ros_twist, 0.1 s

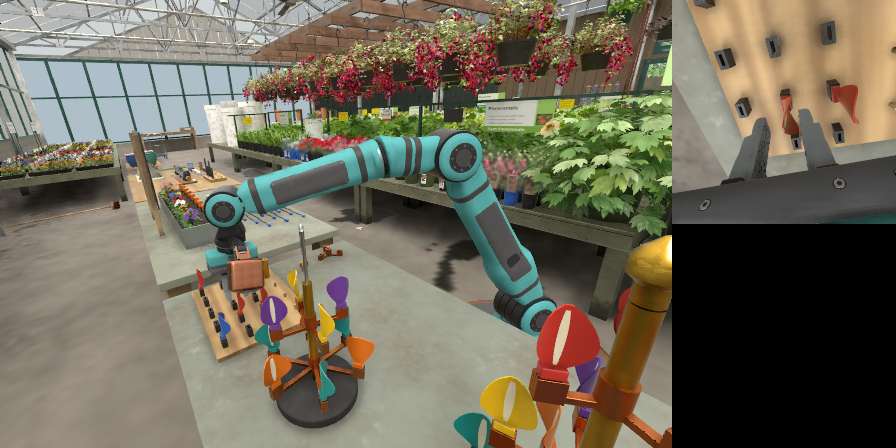R 701 -582 96, 5 -2 -100, -93 36 -6, 30. Base. Camera 1072 18 509, -75 -56 -35, -58 81 -5

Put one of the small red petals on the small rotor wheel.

twist: {linear: {x: 0.003, y: 0.002, z: -0.101}, angular: {x: 0.00, y: 0.00, z: 0.00}}
gripper: {position: 0.030}
cmd_vel: {linear: {x: 0.000, y: 0.000}, angular: {z: 0.00}}
